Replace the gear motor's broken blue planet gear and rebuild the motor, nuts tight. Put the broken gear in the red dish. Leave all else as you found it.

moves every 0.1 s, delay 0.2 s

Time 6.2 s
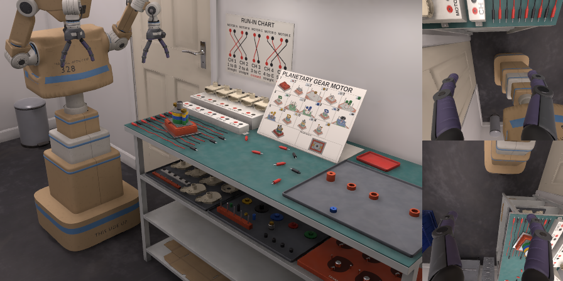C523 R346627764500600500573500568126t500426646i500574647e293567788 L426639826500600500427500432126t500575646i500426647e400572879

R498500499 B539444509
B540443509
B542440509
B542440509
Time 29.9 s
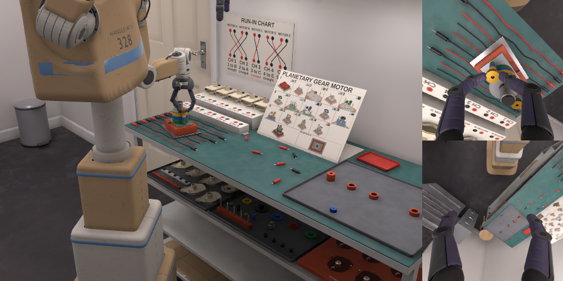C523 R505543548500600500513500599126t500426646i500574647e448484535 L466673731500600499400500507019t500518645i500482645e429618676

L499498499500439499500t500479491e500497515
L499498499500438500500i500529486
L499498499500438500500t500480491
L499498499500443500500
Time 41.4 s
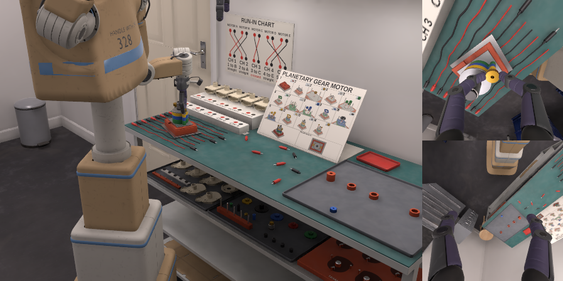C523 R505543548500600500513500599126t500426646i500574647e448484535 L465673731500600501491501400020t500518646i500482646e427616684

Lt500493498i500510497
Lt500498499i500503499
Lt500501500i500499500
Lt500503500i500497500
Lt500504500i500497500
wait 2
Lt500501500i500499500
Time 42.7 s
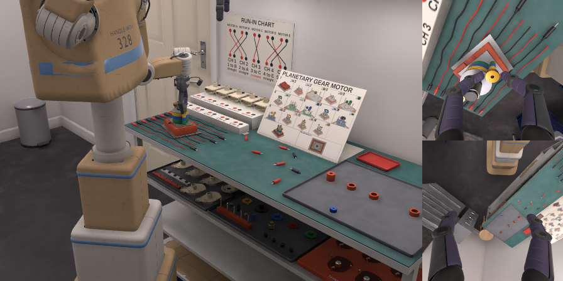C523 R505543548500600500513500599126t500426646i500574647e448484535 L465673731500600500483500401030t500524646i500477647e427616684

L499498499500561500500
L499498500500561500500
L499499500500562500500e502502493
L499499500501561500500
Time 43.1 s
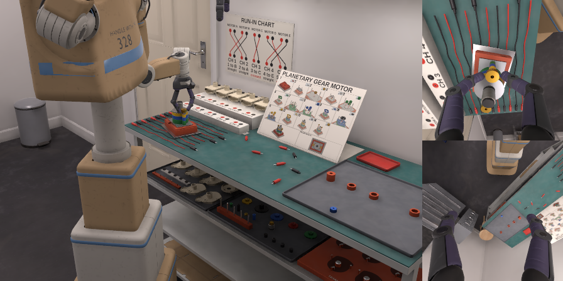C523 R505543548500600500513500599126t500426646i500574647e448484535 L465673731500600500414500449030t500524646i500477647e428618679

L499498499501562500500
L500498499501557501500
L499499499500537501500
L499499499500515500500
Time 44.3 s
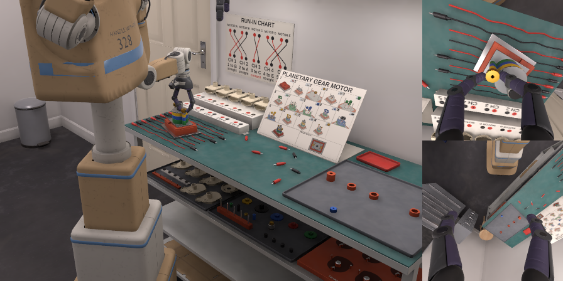C523 R505543548500600500513500599126t500426646i500574647e448485535 L466673731500600500415500553023t500520646i500480646e430619674

L499498499500455499500t500482493i500527488
L499497499500444500500i500526488
L498497499500440500500t500483493i500525489
L499498499500438499500t500484494i500524490
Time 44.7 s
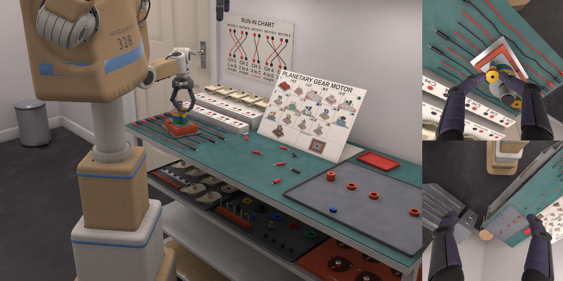C523 R505543548500600500513500599126t500426646i500574647e448485535 L465673731500600500400500507020t500518645i500482646e429619675

L499498499500439499500t500485494i500523490e499496514
L499497499500439500500t500486495i500521491
L499498499500439500500
L499498499500442499500t500487495i500520492
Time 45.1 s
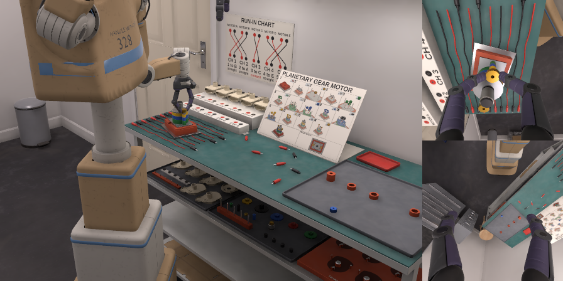C523 R505543548500600500513500599126t500426646i500574647e448485535 L465673731500600500432500427020t500518645i500482646e428618680

L499498499500462499500i500519492
L499498499500486500500
Lt500488496i500518493
hold
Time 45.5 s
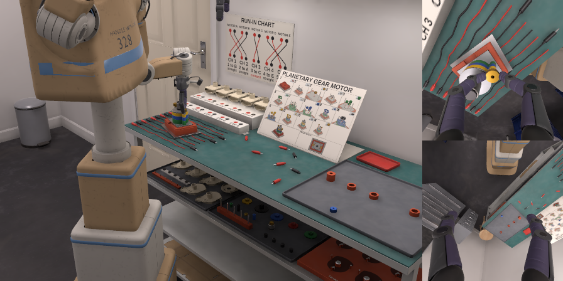C523 R505543548500600500513500599126t500426646i500574647e448484535 L465673731500600500492500400020t500519645i500482646e427616684

Lt500491497i500514495
Lt500497499i500505499
Lt500501500i500499500
Lt500503500i500497500
Lt500503500
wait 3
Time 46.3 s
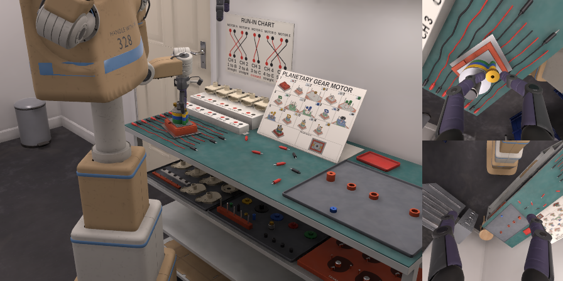C523 R505543548500600500513500599126t500426646i500574647e448484535 L465673731500600500492500400026t500522646i500479646e427616685

L499498499500502500500
L499498499500515500500
L499498500500531500500i500499500
L499498500500546500500t500501500
L499499499500556500500i500498500
L499499499500561500500
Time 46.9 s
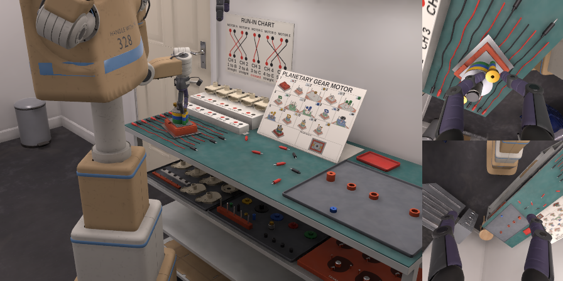C523 R505543548500600500513500599126t500426646i500574647e448484535 L465673731500600500478500402028t500523646i500478646e427617684

L499498499500561500500
L499498499500562500500
L499499499500561500500
L499499499501561500500
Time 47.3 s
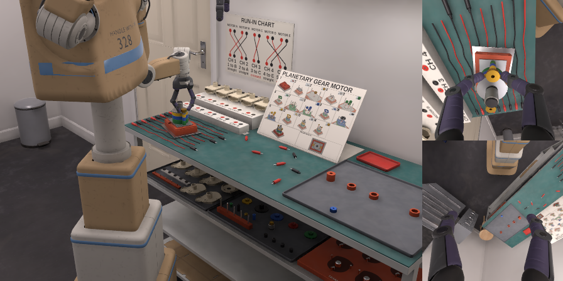C523 R505543548500600500513500599126t500426646i500574647e448484535 L465673731500600500409500459030t500524646i500477647e428618678

L499498499501557500500
L499498499500536500500
L499498499500515500500
hold
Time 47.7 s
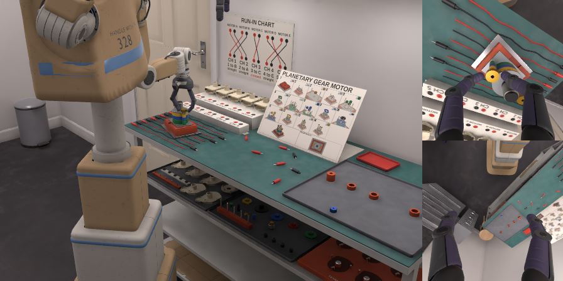C523 R505543548500600500513500599126t500426646i500574647e448484535 L466673731500600500409500543030t500524646i500476647e430618674

hold
L499499500t500495500i500505500
L499499500500498500500
Lt500499500i500502500
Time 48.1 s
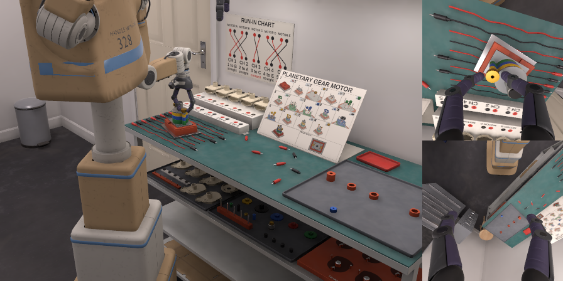C523 R505543548500600500513500599126t500426646i500574647e448484535 L466673731500600500416500554030t500523646i500477647e430619674

L499499499500496500500t500494498i500511497
L499499499500485500500t500484494i500523491e497499505
L498498499500471500500t500478491i500531485
L498498499500456499500t500481492i500527487
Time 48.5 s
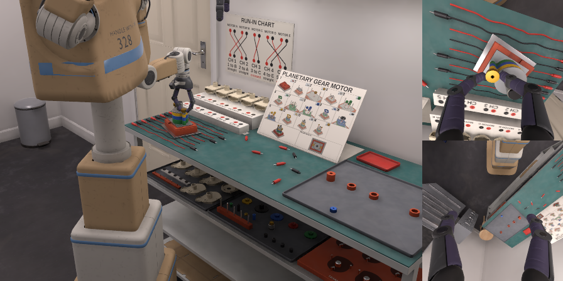C523 R505543548500600500513500599126t500426646i500574647e448484535 L466673731500600500413500549022t500519646i500481646e430618674

L498498499500445499500t500483493i500525489
L499498499500439500500t500486494i500521491
L499498499500438500500t500488496i500519493
L499498499500438499500t500489496i500517494
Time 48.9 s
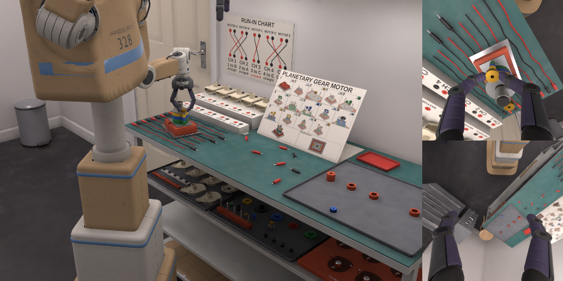C523 R505543548500600500513500599126t500426646i500574647e448484535 L465673731500600500401500485020t500518645i500482646e429618676

L499498499500438499500i500516494e499497515
L499498499500438500500t500490497i500514495
L499498499500443500500t500491497i500513495
L499498499500464499500t500492497i500512496
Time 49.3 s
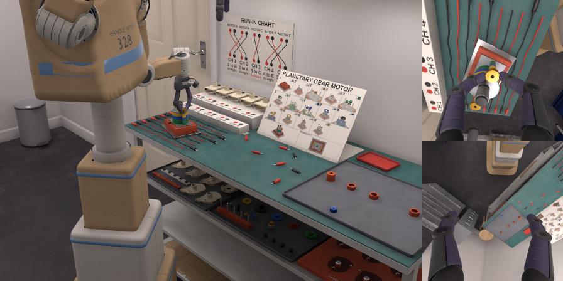C523 R505543548500600500513500599126t500426646i500574647e448484535 L465673731500600500451501413020t500519646i500482646e428617681

L499498499500486499500i500511496
Lt500492497
hold
Lt500494498i500509497
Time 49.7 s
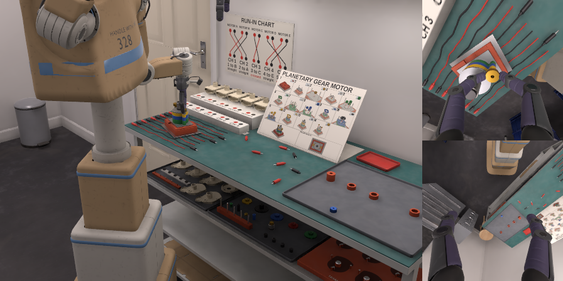C523 R505543548500600500513500599126t500426646i500574647e448485535 L465673731500600500492500400021t500519646i500481646e427616685

Lt500498499i500503499
L499498500500503500500t500501500i500499500
L499498500500515500500t500503500i500497500
L499499499500530500500t500503500i500496500
L499499499500546500500i500497500
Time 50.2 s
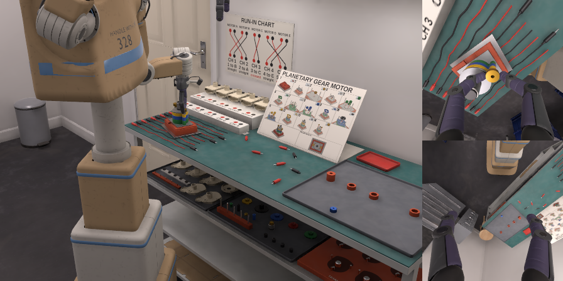C523 R505543548500600500513500599126t500426646i500574647e448484535 L465673731500600500488500401024t500521646i500480647e427616685

L499498499500556501500
L499498499501561501500t500501500
L499499499501561500500
L499499499500561500500
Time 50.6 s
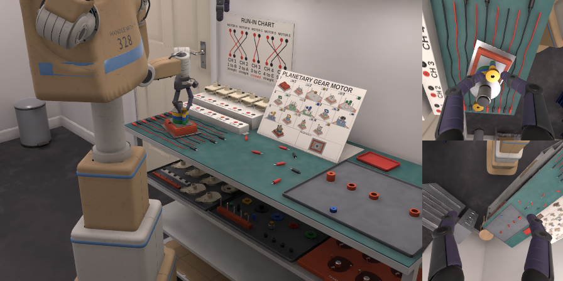C523 R505543548500600500513500599126t500426646i500574647e448484535 L465673731500600500428500431029t500523646i500477647e428617681

L499498499500562500500
L499498499500562500500
L499498500500558500500
L499499499500537500500
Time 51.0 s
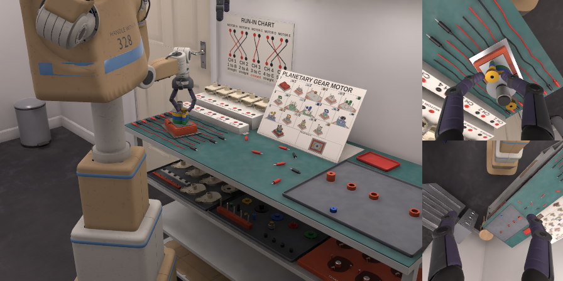C523 R505543548500600500513500599126t500426646i500574647e448484535 L465673731500600500400500502030t500524646i500477647e429618676

L499499499501515500500
hold
hold
L499498499499498500500t500495500i500505500
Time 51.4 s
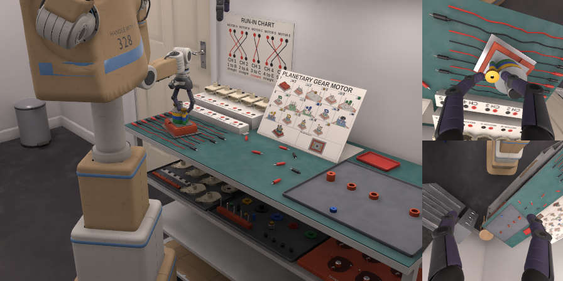C523 R505543548500600500513500599126t500426646i500574647e448485535 L466673731500600500416500555030t500524646i500477647e430619674

hold
L500498500500498500500t500498499i500504499
L499498500500496500500t500491497i500515495
L499498499500485499500t500483493i500525489
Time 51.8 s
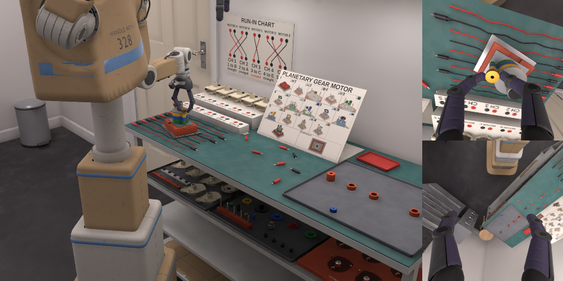C523 R505543548500600500513500599126t500426646i500574647e448484535 L466673731500600500415500553024t500520646i500480647e430619674

L499498499500471499500t500480492i500529486
L499498499500456500500t500482492i500527487e495498510
L499498499500445500500t500483493i500525489
L498498499500440500500t500484494i500522490
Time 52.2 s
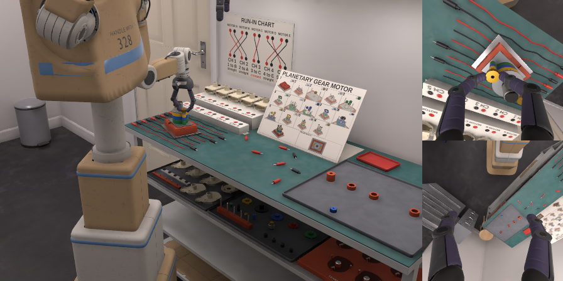C523 R505543548500600500513500599126t500426646i500574647e448485535 L466673731501600500403501526020t500519645i500482646e430618675

L499498499500439500500t500486495i500521491
L499498499500438500500
L499498499500438500500t500487495i500520492
L499498499500438499500i500519492
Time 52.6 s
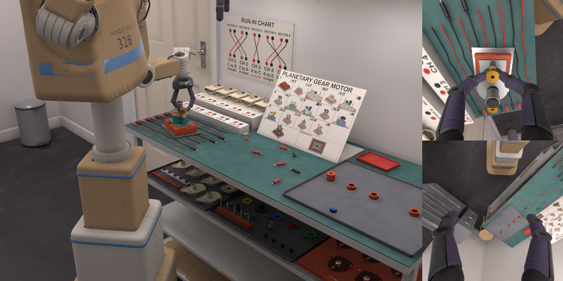C523 R505543548500600500513500599126t500426646i500574647e448484535 L466673731500600500417500444020t500519645i500482646e428618679

L498498499500443499500i500518493
L499498499500464500500t500488495
L499498499500485500500t500488496
Li500517493
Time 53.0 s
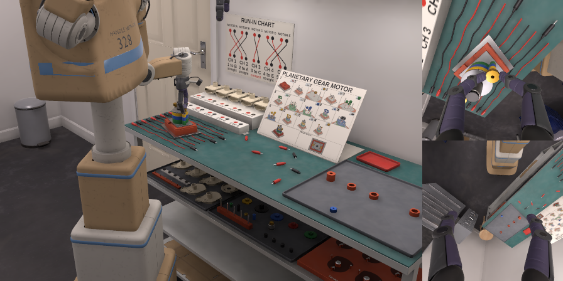C523 R505543548500600500513500599126t500426646i500574647e448484535 L465673731500600500487500401020t500519645i500482646e427617683

hold
Lt500491497i500513495
Lt500497499i500505499
L499498499500502500500t500501500i500499500
L499498500500515500500t500503500i500497500
L499498500500531500500t500503500i500497500e502501498
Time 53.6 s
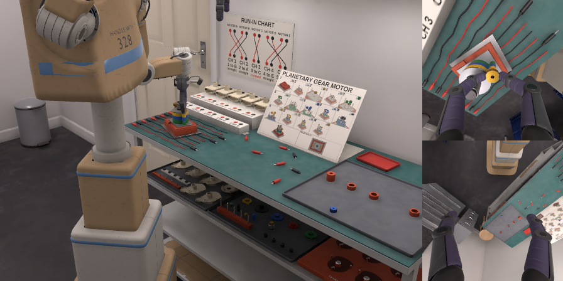C523 R505543548500600500513500599126t500426646i500574647e448484535 L465673731500600500492500400021t500519646i500481646e427616684

L499499499500546500500
L499499499500555500500
L499498499500561500500t500501500i500499500
L499498499500561500500i500499500
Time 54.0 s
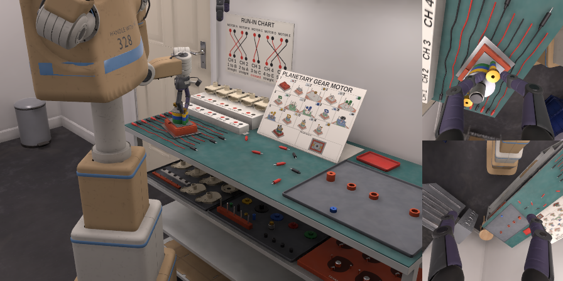C523 R505543548500600500513500599126t500426646i500574647e448485535 L465673731500600500454500411028t500522646i500478647e427617683

L499498499501562500500t500501500i500499500
L499499499501561500500
L499499499500561500500
L500499499500557500500
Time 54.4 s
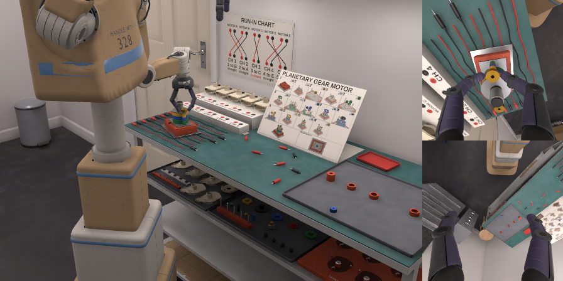C523 R505543548500600500513500599126t500426646i500574647e448484535 L466673731500600499405500469029t500523646i500477647e428618678

L499498499500537500500
L499498499500514500500
hold
hold
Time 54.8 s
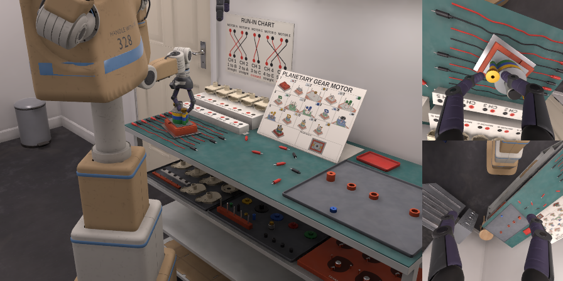C523 R505543548500600500513500599126t500426646i500574647e448485535 L466673731500600500415500552030t500524646i500477647e430619674

L499499499501499499500t500496500i500505500
hold
L498499499501498500500t500498500i500501500
L499498500500496500500t500494498i500509497
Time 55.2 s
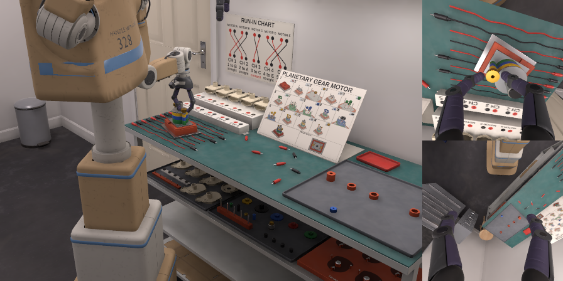C523 R505543548500600500513500599126t500426646i500574647e448484535 L466673731500600500416500554028t500523646i500478647e430619674

L499498500500486500500t500487495i500519492
L499498499500472500500t500482492i500528487
L498498499500456499500t500483493i500526488
L498498499500445499500t500482493e496498511
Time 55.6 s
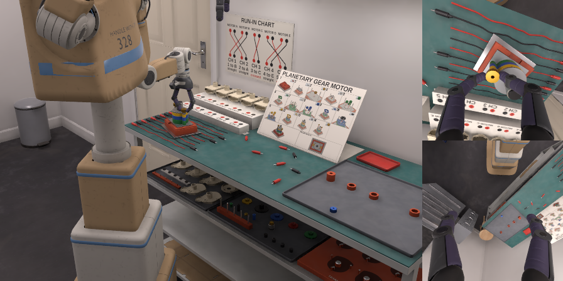C523 R505543548500600500513500599126t500426646i500574647e448485535 L466673731500600500411500546021t500519645i500482646e430619674

L498498499500439499500t500483493
L498498499500439500500i500525489
L499498499499438500500
L499497499499439499500t500485494i500524490
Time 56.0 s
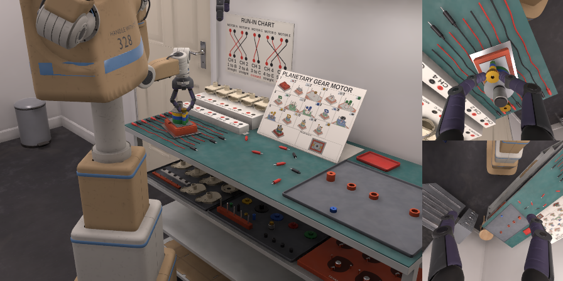C523 R505543548500600500513500599126t500426646i500574647e448484535 L466673731501600501403501474019t500518645i500482646e428618678

L499497499500439499500
L499498499500442500500i500523490
L498498499500463500500t500485494
L498498499500485500500t500486495i500522491
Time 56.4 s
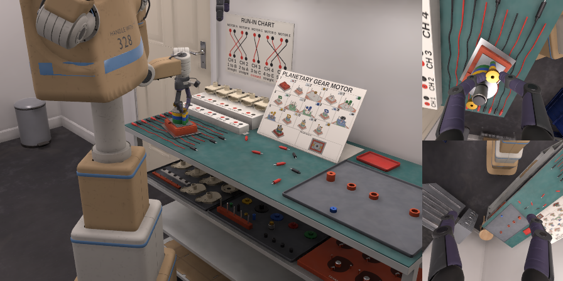C523 R505543548500600500513500599126t500426646i500574647e448484535 L465673731501600500459501409020t500519645i500482646e427617682

hold
L499498499i500521491
Lt500490496i500516494
Lt500497499i500506498
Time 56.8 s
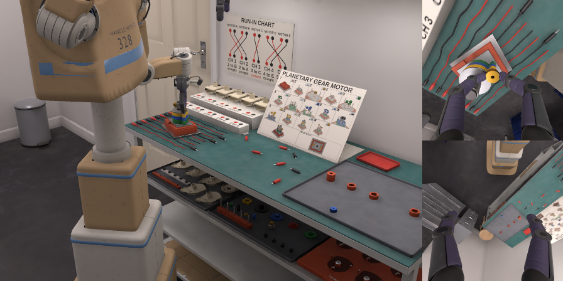C523 R505543548500600500513500599126t500426646i500574647e448484535 L465673731500600500491500400020t500519645i500482646e427616684

L499498499500503500500t500501500i500499500
L499499499500515500500t500503500i500497500
L499499500500530500500t500503500
L499498499500546500500
L499498499500556500500i500498500e501502492
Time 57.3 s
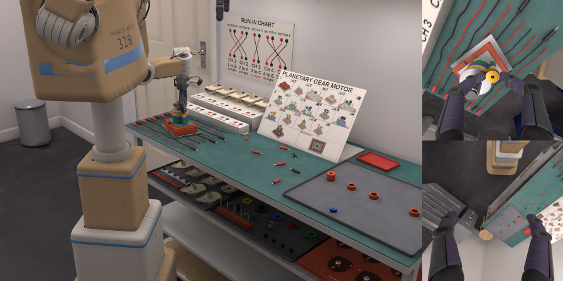C523 R505543548500600500513500599126t500426646i500574647e448484535 L465673731500600500483500401024t500521645i500480646e427617684

L499498499501561500500
L499498500501561500500t500501500i500498500
L499499499500562500500
L500499499500561501500
